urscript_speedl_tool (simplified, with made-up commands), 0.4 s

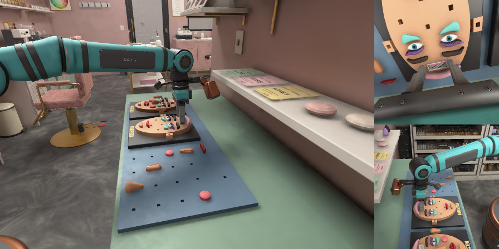R -29 345 790, 1 100 0, -22 0 97, 51. Camera 418, 0 43 90, 100 1 0

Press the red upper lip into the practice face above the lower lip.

speedl(in_tool([0.004, -0.168, -0.005, 0.00, 0.00, 0.00]), a=5)
rq_move(99)
